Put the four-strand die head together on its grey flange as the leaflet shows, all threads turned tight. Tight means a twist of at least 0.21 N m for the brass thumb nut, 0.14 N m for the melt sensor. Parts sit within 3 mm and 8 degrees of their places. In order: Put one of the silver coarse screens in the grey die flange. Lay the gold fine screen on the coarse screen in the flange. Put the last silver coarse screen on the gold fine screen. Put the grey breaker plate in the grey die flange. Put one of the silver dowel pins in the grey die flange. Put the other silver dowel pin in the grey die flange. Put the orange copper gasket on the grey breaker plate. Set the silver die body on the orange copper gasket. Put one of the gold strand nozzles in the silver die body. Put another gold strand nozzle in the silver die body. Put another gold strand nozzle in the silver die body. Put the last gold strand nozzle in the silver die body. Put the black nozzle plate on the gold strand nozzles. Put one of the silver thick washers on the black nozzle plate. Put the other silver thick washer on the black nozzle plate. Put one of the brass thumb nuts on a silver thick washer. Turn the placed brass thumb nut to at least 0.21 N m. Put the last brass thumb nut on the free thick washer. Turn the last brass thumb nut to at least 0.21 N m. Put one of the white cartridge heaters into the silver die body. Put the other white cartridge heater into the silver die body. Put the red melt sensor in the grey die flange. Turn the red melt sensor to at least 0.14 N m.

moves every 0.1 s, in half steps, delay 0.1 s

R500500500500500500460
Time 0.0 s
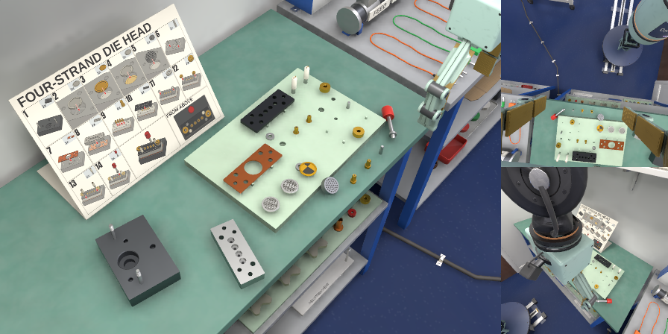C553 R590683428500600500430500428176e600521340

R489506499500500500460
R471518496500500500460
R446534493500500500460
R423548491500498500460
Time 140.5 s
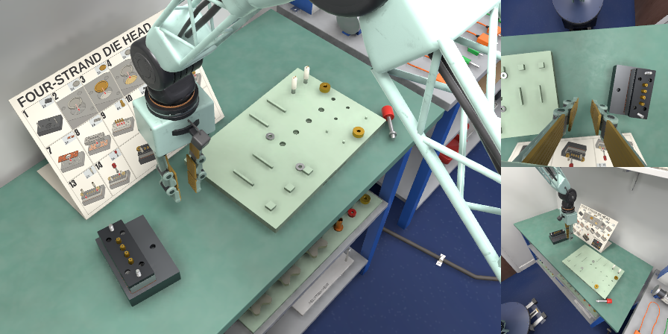C553 R466734419499600499416499445034e522563360

R577512586
R575512585
R576512588
R576512588
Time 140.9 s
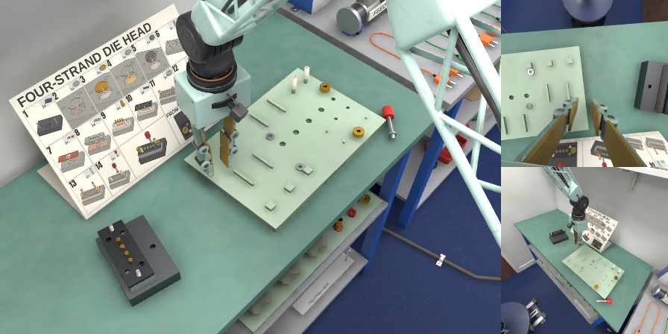C553 R482736437499600499416498445034e531566371

R577512586
R576512588
R575512585
R569514580
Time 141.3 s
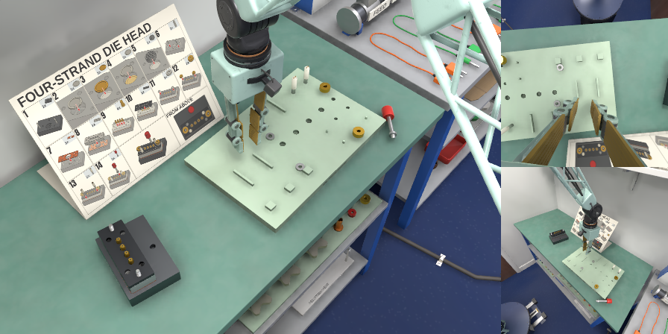C553 R498738455499600499416499445034e540571382

R561518568
R544518549
R525520531
R511518514
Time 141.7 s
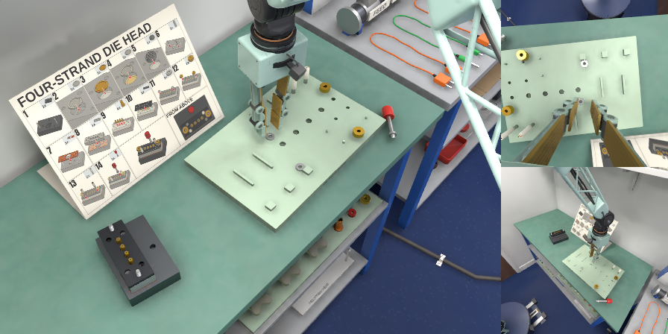C553 R509742467499600498416498445034e548576391

R506514507
R502508501
R500506500
hold
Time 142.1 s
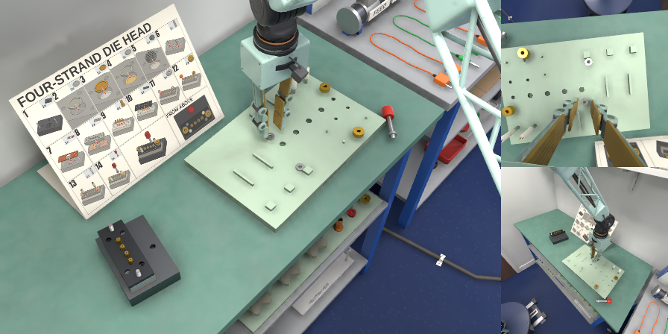C553 R510745469500600499416499445034e548578393

hold
hold
R500514500
R500528500
R500532500
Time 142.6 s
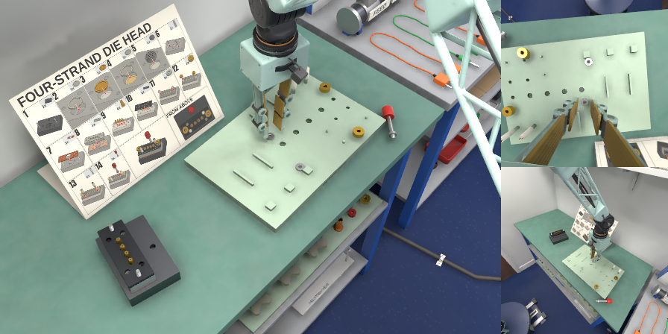C553 R510745469500600500416500445034e548579393

R500522500
R500512500
R500508500
hold
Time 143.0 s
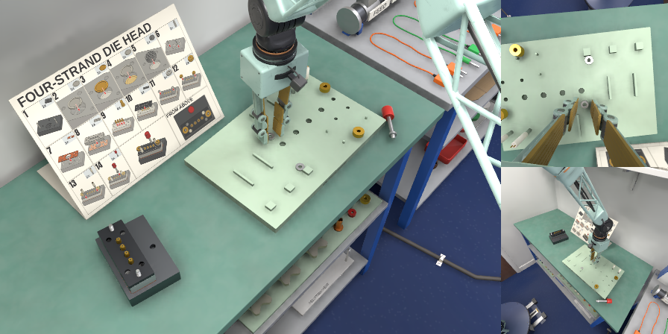C553 R510751469500600500416500445034e547582395

hold
R500500500501500498467
hold
hold
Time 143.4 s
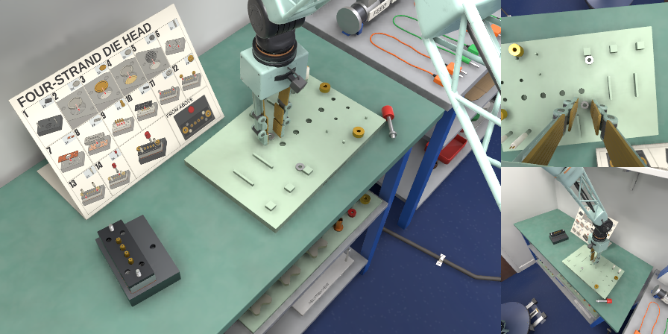C553 R510751469500600500416500445033e547582395

hold
hold
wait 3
R497482497
R491466491
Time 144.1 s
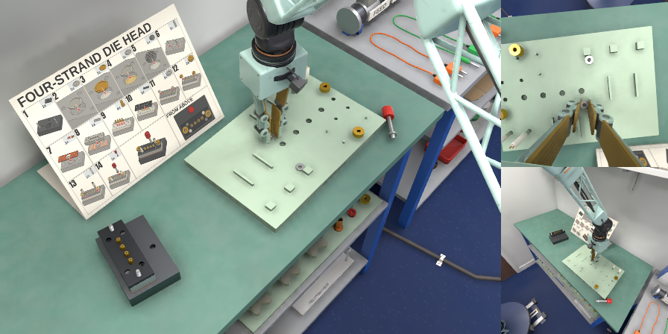C553 R510751469501600500416501445019e547582395

R469456472500498500500
R445464453500496500500
R425474434498496499500
R415478426498494499500
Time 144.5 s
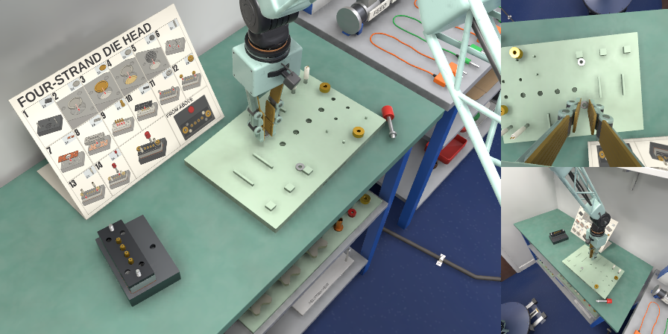C553 R504744464500600501417500444019e544576389

R412482424498494499500
R410482423497494501500
R411480421497494501500
R413482422497494501500
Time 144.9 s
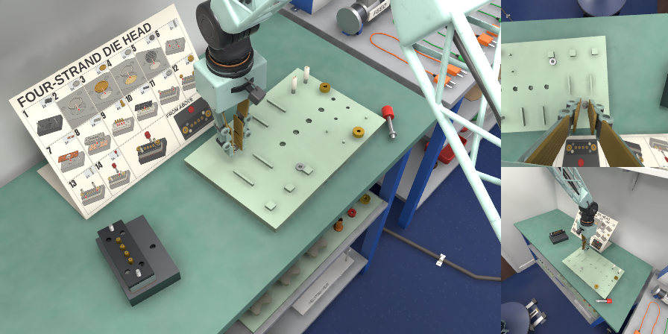C553 R487740448501600501419502441019e534572379

R413482422497494501500
R412482424
R412482424497496503500
R412480424498494504500
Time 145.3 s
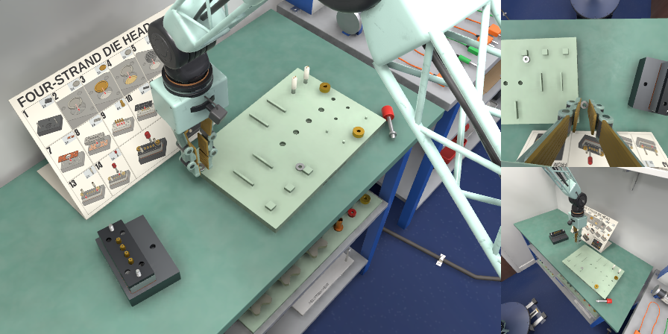C553 R469736432501600501421502438019e523569368

R412482424499494502500
R412482424499494502500
R412482424497494501500
R414482423497494501500
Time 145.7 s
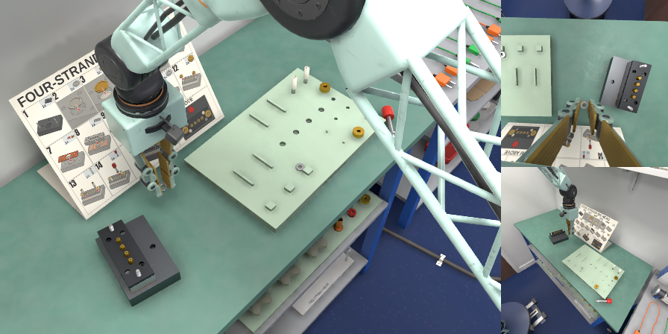C553 R450732417501600501424502435019e514568357

R417486427497494501500
R426492435
R445502453498496504500
R463510470
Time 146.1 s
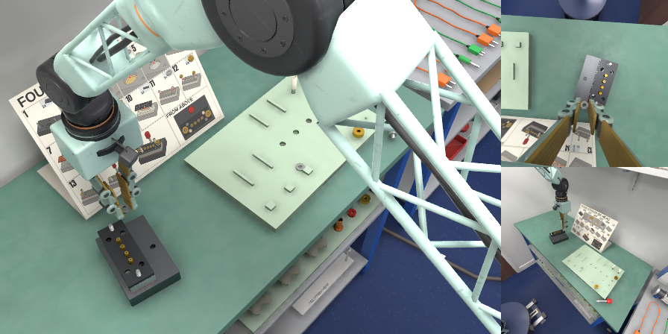C553 R433729402502600501426502432019e505569347

R483514485
R494512495
R499508497
R500506500
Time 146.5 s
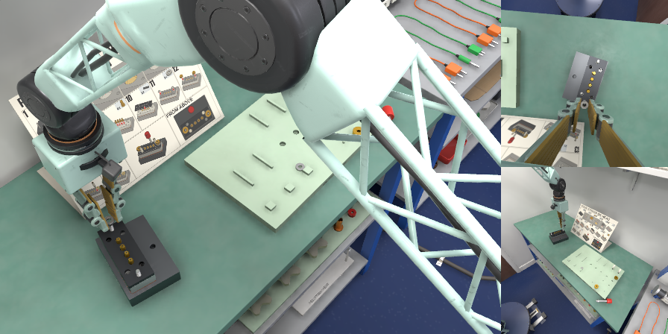C553 R428731397500600501427501432019e502570345

R500504500
hold
hold
R500510500
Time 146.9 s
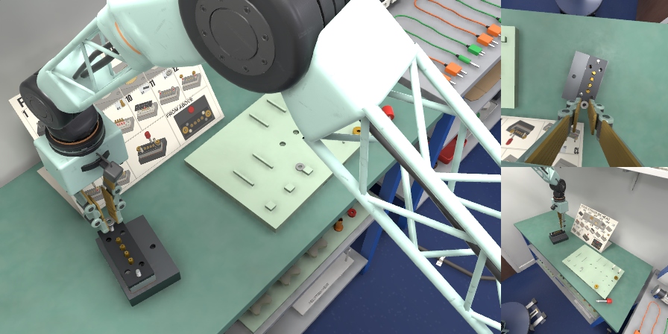C553 R428732397500600500427500432019e502571346

R500518500
R500522500
R500518500
R500518500
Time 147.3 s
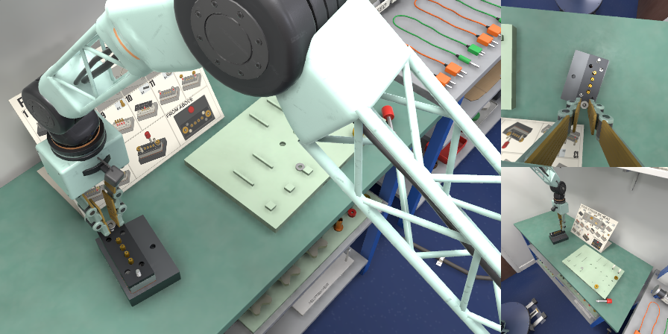C553 R428735397500600500427500432019e501572346

R500520500
R500516500
R500508500
R500504500
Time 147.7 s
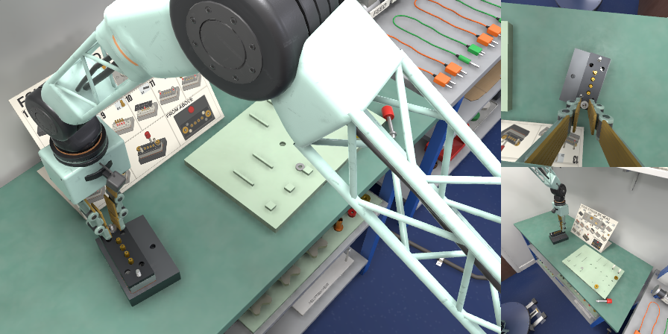C553 R428739397500600500427500432019e499574347

hold
hold
R500502500500500500510
hold
